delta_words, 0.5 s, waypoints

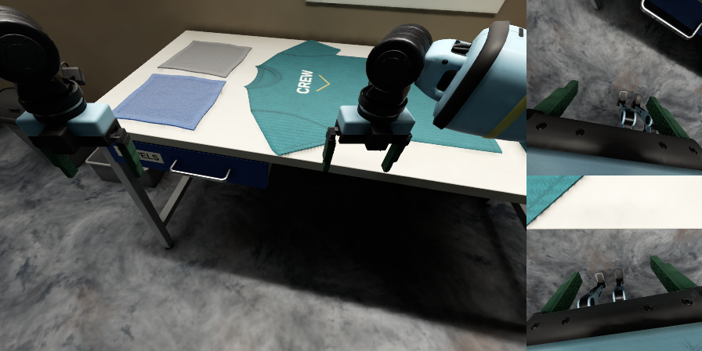R 186 351 348, 0 100 0, 100 0 0, 110. L -284 321 305, 0 100 0, 100 0 0, 110. Base. Head 0 48. Camera 1213, 0 74 67, 100 0 0

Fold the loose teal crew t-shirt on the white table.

R right 1 down 2 away 1 tipaway 0 L right 1 down 1 away 1 tipaway 0 B619443444
